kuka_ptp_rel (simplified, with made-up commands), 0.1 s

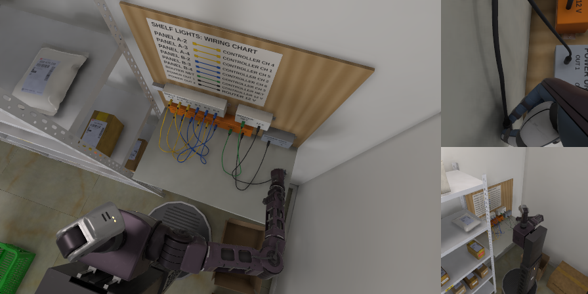R joints 15 74 -43 85 10 -9 14, 502 -479 862, 48 -52 -71, 78 62 7, 2, tips 11 28 104, 13 48 106, 6 37 56, -8 34 51, -18 33 46. Torso joints 705. Base. Camera 169 -266 1977, 31 10 -94, 33 -95 1

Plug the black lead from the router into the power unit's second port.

GRIP(0.0)
